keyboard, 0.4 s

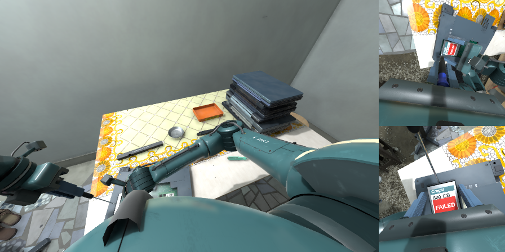R -246 534 137, -56 83 -4, -9 -1 100, 80. L -323 389 123, 31 95 4, 94 -32 10, 17. Base. Head -20 45. Camera 574, 0 71 71, 100 0 0

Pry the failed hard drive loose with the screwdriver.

R> r6 L> d2 r8 x17
